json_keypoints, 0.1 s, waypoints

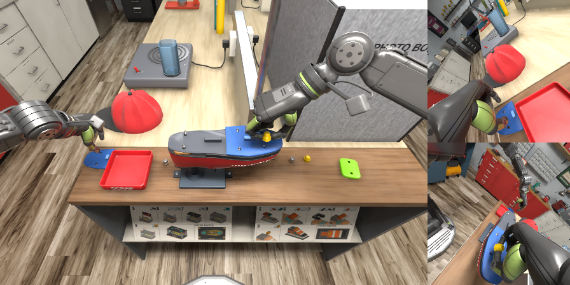R 422 -122 1021, 0 0 -100, -5 100 0, 5, tips 19 34 106, 18 63 108, 7 45 63, -10 42 56, -22 42 51. L 508 348 904, 1 3 -100, -100 -5 -1, 20, tips 15 -23 124, 15 -71 126, 6 -43 74, -10 -40 66, -21 -39 60. Base. Head 0 50. Camera 100 1 1392, 64 0 -77, 0 -100 0
{"right": {"points": [421.5, -122.2, 1141.5, 422.2, -134.3, 1021.5, 421.0, -109.4, 1021.5], "thumb": [19.4, 34.1, 105.8], "index": [17.7, 63.0, 108.2], "middle": [6.6, 45.0, 62.8], "ring": [-10.1, 42.4, 55.9], "little": [-22.1, 41.5, 50.8]}, "left": {"points": [507.1, 344.5, 1023.9, 488.0, 346.7, 903.8, 527.5, 348.7, 904.1], "thumb": [14.7, -22.7, 124.4], "index": [15.0, -71.4, 125.8], "middle": [6.5, -43.1, 73.7], "ring": [-9.8, -40.0, 65.8], "little": [-21.0, -39.0, 59.7]}, "base": [0.0, 0.0, 0.000], "head": [-0.001, 0.872]}

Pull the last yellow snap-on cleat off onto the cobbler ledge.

{"right": {"points": [434.6, -158.2, 1143.2, 433.5, -168.0, 1023.2, 435.8, -148.1, 1023.2], "thumb": [17.8, 50.1, 96.3], "index": [22.2, 39.9, 93.7], "middle": [6.6, 45.5, 61.3], "ring": [-10.2, 43.0, 55.3], "little": [-22.1, 42.5, 49.8]}, "left": {"points": [505.5, 344.3, 1024.2, 487.4, 346.6, 903.9, 527.1, 348.7, 904.6], "thumb": [14.6, -22.8, 124.4], "index": [15.0, -70.9, 125.8], "middle": [6.4, -43.2, 73.7], "ring": [-9.9, -39.9, 65.7], "little": [-21.1, -39.1, 59.3]}, "base": [-0.2, -0.1, 0.000], "head": [0.008, 0.869]}
